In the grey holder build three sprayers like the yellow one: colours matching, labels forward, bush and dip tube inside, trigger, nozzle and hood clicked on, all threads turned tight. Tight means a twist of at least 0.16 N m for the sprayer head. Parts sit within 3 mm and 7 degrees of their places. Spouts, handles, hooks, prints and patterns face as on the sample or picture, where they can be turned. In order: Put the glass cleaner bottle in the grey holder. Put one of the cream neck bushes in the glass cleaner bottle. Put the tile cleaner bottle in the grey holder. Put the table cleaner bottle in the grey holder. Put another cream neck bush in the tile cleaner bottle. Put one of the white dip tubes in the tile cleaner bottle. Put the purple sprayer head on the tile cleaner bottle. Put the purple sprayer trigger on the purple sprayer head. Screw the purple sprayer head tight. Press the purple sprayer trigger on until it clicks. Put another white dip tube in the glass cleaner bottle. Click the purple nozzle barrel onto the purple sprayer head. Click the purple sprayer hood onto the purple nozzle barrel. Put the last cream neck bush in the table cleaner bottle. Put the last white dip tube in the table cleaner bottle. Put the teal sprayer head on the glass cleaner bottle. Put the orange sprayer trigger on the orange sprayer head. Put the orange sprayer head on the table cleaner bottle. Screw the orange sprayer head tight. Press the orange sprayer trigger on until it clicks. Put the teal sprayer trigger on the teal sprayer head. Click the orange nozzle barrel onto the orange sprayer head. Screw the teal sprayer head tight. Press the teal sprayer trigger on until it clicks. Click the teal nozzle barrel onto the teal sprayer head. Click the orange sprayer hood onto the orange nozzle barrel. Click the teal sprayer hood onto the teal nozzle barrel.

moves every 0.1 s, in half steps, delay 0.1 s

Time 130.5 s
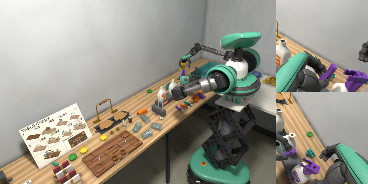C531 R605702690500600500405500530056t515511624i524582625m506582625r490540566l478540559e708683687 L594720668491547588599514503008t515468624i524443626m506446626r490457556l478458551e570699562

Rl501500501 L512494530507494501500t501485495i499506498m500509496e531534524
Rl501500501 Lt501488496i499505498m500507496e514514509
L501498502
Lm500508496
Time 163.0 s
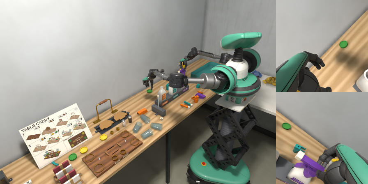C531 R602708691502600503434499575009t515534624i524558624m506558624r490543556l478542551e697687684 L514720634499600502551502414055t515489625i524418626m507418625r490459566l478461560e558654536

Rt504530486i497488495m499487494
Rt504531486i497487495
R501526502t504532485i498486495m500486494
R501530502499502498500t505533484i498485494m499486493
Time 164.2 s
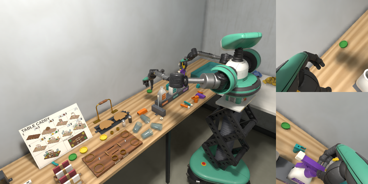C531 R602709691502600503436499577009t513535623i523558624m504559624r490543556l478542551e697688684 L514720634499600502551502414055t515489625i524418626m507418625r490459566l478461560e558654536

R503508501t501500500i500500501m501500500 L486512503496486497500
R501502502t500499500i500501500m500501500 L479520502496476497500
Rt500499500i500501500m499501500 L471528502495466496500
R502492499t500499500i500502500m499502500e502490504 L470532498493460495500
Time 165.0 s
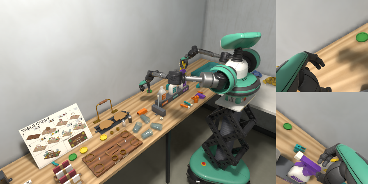C531 R605701688503600503429500570029t514525624i523569625m505569625r490541559l478541553e699684686 L504730634507600496581492442055t515489625i524418626m507418625r490459566l478461560e558655548

R557450442498442501500t501484501i501516501m501516501l501500503
R563462439498438501500r500500504l500500503
R561484440498436501500l500500502
R553520447498436501500r500500502
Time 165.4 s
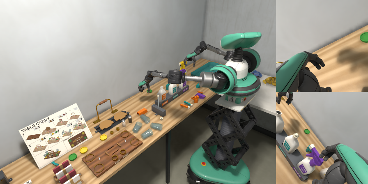C531 R617694676501600504406500534060t515509625i524585626m506585626r490540564l478540557e713683687 L504730633507600496583492444055t515489625i524418626m507418625r490459566l478461560e558655549

R546560455497438499500r500500502
R540590460496442500500l501500501
R536606465496446500500
R533612469497450499500
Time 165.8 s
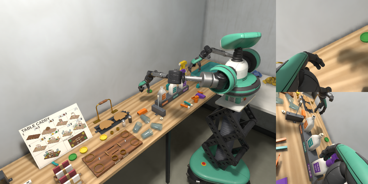C531 R625710667500600503400500492061t515509625i524585626m506585626r490540566l479540559e728688683 L504730633507600496583492444055t515489625i524418626m507418625r490459566l478461560e558655549

R531612470498452501500l500499501e546514480
R530612471498452501500e536514483
R530612471498450501500e523518483
R529608473497452499500
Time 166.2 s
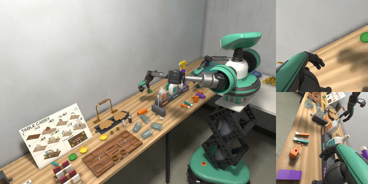C531 R632734661499600502410500457061t515509625i524585626m506585626r490540566l478539560e736691680 L504730633507600496583492444055t515489625i524418626m507418625r490459566l478461560e558655549

R527600474497456499500
R522584477500464500500
R516560483500472500500
R510534490500484500500
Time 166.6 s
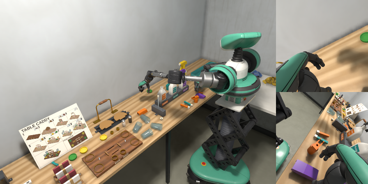C531 R637753656500600500425500434061t515509625i524585626m506585626r490540566l478539560e736696677 L504730633507600496583492444055t515489625i524418626m507418625r490459566l478461560e558655549

hold
R502502499500498500500
hold
hold
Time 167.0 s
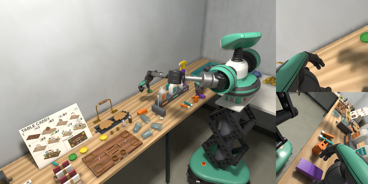C531 R637754656500600500426500432061t515509625i524585626m506585626r490540566l478539560e736697677 L504730633507600496583492444055t515489625i524418626m507418625r490459566l478461560e558655549

hold
hold
L499500498
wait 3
R499514503t500504500i500497500m500495500
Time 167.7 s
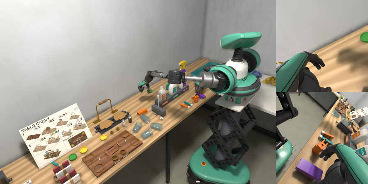C531 R637754656500600500426500432061t515509625i524585626m506585626r490540566l478539560e736697677 L504730633507600496583492444055t515489625i524418626m507418625r490459566l478461560e558655549

R500530504
R501540502i500496500m500495500
R501540502t500504500i500496500m500495500
R500536500i500496500m500494500
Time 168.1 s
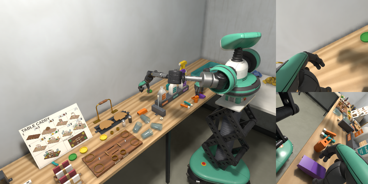C531 R637761656500600500426500432052t515513625i524581626m506579626r490540566l478539560e735699676 L504730633507600496583492444055t515489625i524418626m507418625r490459566l478461560e558655549

R500528500t500503500i500495500m500494500
R500514500t500504500i500494500m500494500
R500504500t500504500i500494500m500494500
Rt500504500i500493500m500494500
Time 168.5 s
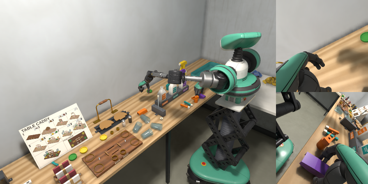C531 R637765657500600500426500432041t515517625i524574626m506571626r490540566l478539560e735701675 L504730633507600496583492444055t515489625i524418626m507418625r490459566l478461560e558655549

Rt500505500i500493500m500494500
Rt500505500i500493500m500494500
Rt500506500i500493500m500494500
Rt499506499i500493499m500494499
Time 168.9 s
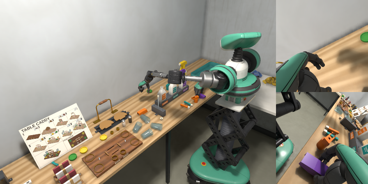C531 R637765656500600500426500432029t516521625i524566626m506565626r490540566l478539560e735701675 L504730633507600496583492444055t515489625i524418626m507418625r490459566l478461560e558655549

Rt499501499m500500499
Rt501514497i499493498m500494497r500500499l501500499
Rt503527492i498489496m500488495r500500497l501500497
R500496500t504536487i497484494m499484493
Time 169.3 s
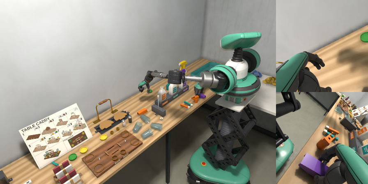C531 R637765656500600500426500432026t515523624i524564626m507564625r490540564l479539558e735701675 L504730633507600496583492444055t515489625i524418626m507418625r490459566l478461560e558655549

R498476501500502500500t504535488m499484493r500500497l501500497
R497452504500506500500r500500497l501501497
R488424511500522500500t504533488
R476402519500538500500r500500497l500500498
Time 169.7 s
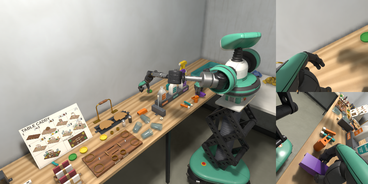C531 R635753658500600500419500441025t515524624i524564625m507564625r490540561l479540555e736698676 L504730633507600496583492444055t515489625i524418626m507418625r490459566l478461560e558655549

R469388528500550500500r500501497l500500498
R466384530500554500500
R465384532500556500500
R466384534500556500500i497483494r500501498l500501499
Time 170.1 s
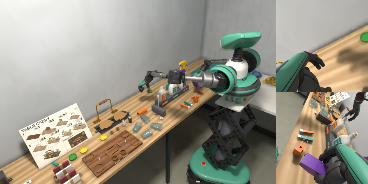C531 R629731664499600501404500471025t515524624i524564626m507564625r490541559l479540553e735692680 L504730633507600496583492444055t515489625i524418626m507418625r490459566l478461560e558655549

R464384535500558500500e460478524
R459388538498560501500
R454404545498564501500r500501499l500501499
R448422551500566500500
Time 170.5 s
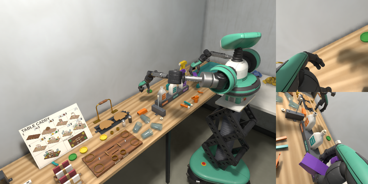C531 R621708672499600500401499515025t515524624i524564626m507564625r490542557l478541552e724688684 L504730633507600496583492444055t515489625i524418626m507418625r490459566l478461560e558655549

R443444555499568498500
R442462556500568500500
R442478556500564500500
R445490554500558500500
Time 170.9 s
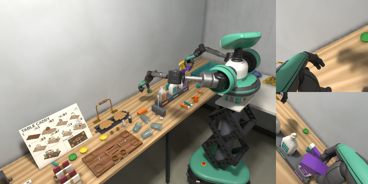C531 R607699685499600499423499563025t515524624i524564626m507564625r490542557l478541551e705686686 L504730633507600496583492444055t515489625i524418626m507418625r490459566l478461560e558655549

R457498543502546499500
R472504529502532499500
R487504514
R496502505
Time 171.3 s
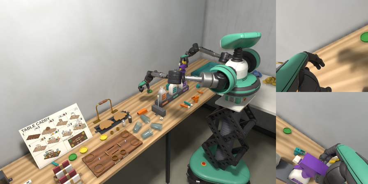C531 R602699690499600500436499577025t515524624i524564626m507564625r490542557l478541551e696685685 L504731633507600496583492444055t515489625i524418626m507418625r490459566l478461560e558655549

hold
hold
R501514502501500502500
R501528506501498502500
R501532506
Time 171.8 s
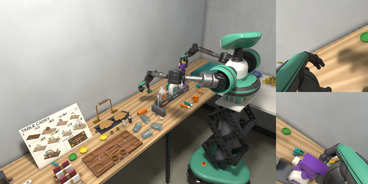C531 R602701691498600501436498577025t515524624i524564626m507564625r490542557l478541551e697687684 L504730633507600496583492444055t515489625i524418626m507418625r490459566l478461560e558655549

R501526502499498503500
R500522500
R500520500
R500512500e505498502
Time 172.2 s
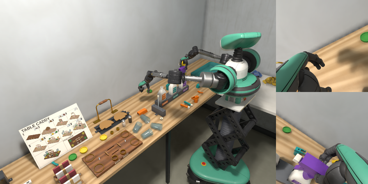C531 R602706692497600500435498576025t515524624i524564626m507564625r490542557l478541551e699689684 L504730633507600496583492444055t515489625i524418626m507418625r490459566l478461560e558655549

hold
hold
hold
R499506498
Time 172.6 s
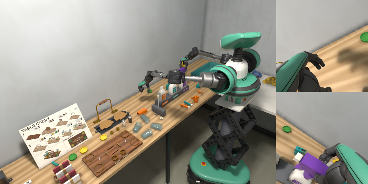C531 R602707692497600500435498576025t515524624i524564626m507564625r490542557l478541551e699688684 L504730633507600496583492444055t515489625i524418626m507418625r490459566l478461560e558655549

R499514498
R499522498
R500526500
R502530499t505533488r499501499
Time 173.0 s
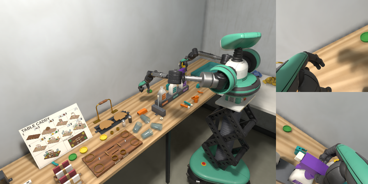C531 R601709691496600501435497576025t515524624i524564626m506564625r490542557l478541551e700690684 L504730633507600497583492444055t515489625i524418626m507418625r490459566l478461560e558655549

R500538500
R500536500t503533488
L497502504
hold
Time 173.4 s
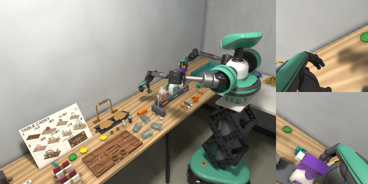C531 R601710691495600501435496576025t515524624i524564625m506564625r490543556l478542551e700690684 L504730633507600497583492444055t515489625i524418626m507418625r490459566l478461560e558655549

hold
R500520500t502525493i498487496m499488496 L493506483500494500500t500503500i500497500m500497500
R500506500t501509499i499496499m500496499 L489514458500486500500t500504500i500496500m500496500
R500504500t500499500i500501500m500501500 L482522428501478502500i500496500e496512438
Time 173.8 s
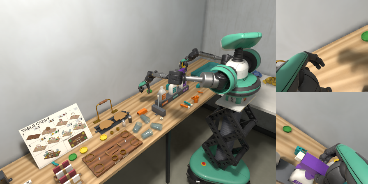C531 R601710691496600500435497576026t515523624i523564626m506564625r490543556l478542551e700690684 L503731629507600497585493448060t515491625i524416626m507416625r490459566l478461560e558655545

R500502500t500499500i500501500 L481524406501474502500
R502486499t500499500i500502500m500502500 L494526387501468502500
R505462502502502499500t500499500i500502500m500502500 L511522385502464504500e511520406
R521438509502506499500t500496500i500507500m500507500r500499501l500499501 L535520388500462504500
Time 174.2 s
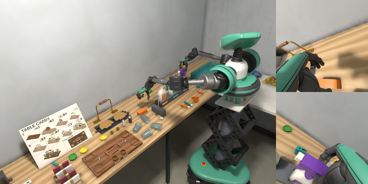C531 R602707692497600500435498576031t515520624i523566626m506566625r490543556l478542551e699689684 L502737607505600500595495468063t515492625i524414626m507414625r490459566l478461560e558659527

R542430518499514498500t500491500i500512500m500512500r500500503l500499504 L558516396500460504500
R562450530499522498500t500490500i500514500m500514500r500498506l500499503 L582512413499462503500
R572482536499526498500t500494500r500499503l501498505 L596506426499464503500
R564536534499524498500r501497504l501500503e558508503 L604508435499466503500
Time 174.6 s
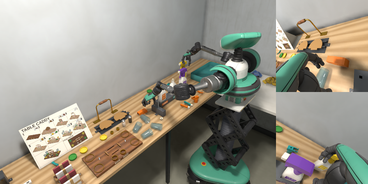C531 R613697697498600501447499585054t514511624i523580626m506580625r490541561l478540555e705685686 L517740588502600502600498496063t515492625i524414626m507414625r490459566l478461560e565663508

R547582525499520498500r501498504l500501503e556522495 L602516441498466501500
R537600519501516497500l500500502 L582544454498470501500
R531590515501514497500r500500502l500500502 L556570470498474501500
R523570513499510498500r499501502l501499502 L530572484497482499500
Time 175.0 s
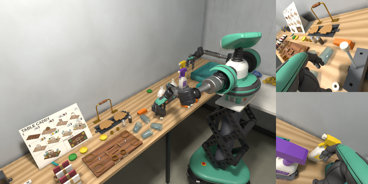C531 R622714702499600501458499591055t514511624i523582626m506582625r491539565l478540558e715690685 L534748578499600502598501518063t515492625i524414626m507414625r490459566l478461560e567665503

R514548509500506500500 L509552495497490499500
R507524505 L503528501
hold
hold
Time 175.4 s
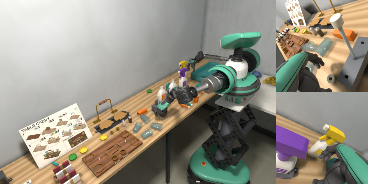C531 R624721703499600501460499592055t514511624i523582626m506582625r490540566l479539560e718692684 L536755578499600501598501522063t515492625i524414626m507414625r490459566l478461560e565666507

hold
L498514501t500498500i500502500m500503500
L496528502t500496500i500504500m500505500
L498536501i500504500
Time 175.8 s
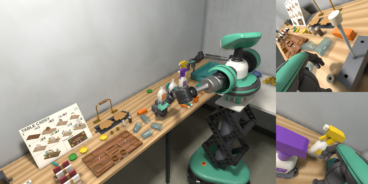C531 R624721703499600501460499592055t514511624i523582626m506582625r490540566l479539560e718692684 L535758578499600501598501522060t515491625i524416626m507417625r490459566l478461560e565667509

L500538500497500499500t500496500i500504500m500505500
L500534500t500496500i500505500m500505500
L500526500500500500500t500496500i500505500m500505500e498514508
L500514500t500496500i500505500m500505500e502514499
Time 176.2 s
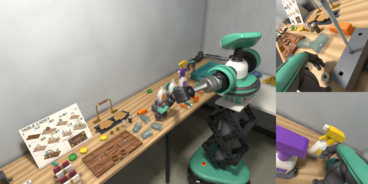C531 R624721703499600501460499592055t514511624i523582626m506582625r490540566l479539560e718692684 L535765578500600500598500522049t515486625i524421626m507423625r490459566l478461560e563669513

Lt500496500i500505500m500505500e503510496
Lt500496500i500505500m500505500
Lt500495500i500506500m500505500
Lt500495500i500506500m500505500
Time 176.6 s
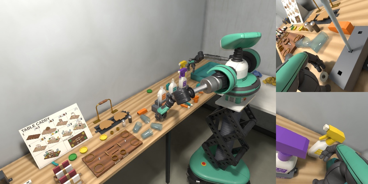C531 R624721703499600501460499592055t514511624i523582626m506582625r490540566l479539560e718692684 L535765578499600500598500522038t515482625i524428626m507429625r490459566l478461560e563670512

Lt500495500i500506500m500505500
Lt500495500i500506500m500505500
Lt500495500i500506500m500505500
Lt500494500i500506500m500505500
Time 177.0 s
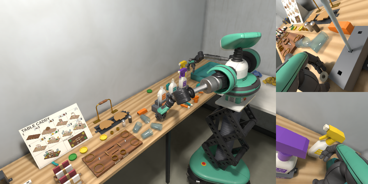C531 R624721703499600501460499592055t514511624i523582626m506582625r490540566l479539560e718692684 L535766578500600500598500522026t515476625i524435626m507435626r490459566l478461560e563670512

Lt500494500i500506500m500506500
Lt500499500i500506500m500501500
Lt500494499i500503499m500503499
L500496500t501485496i499505498m499506497r500500497l501500498
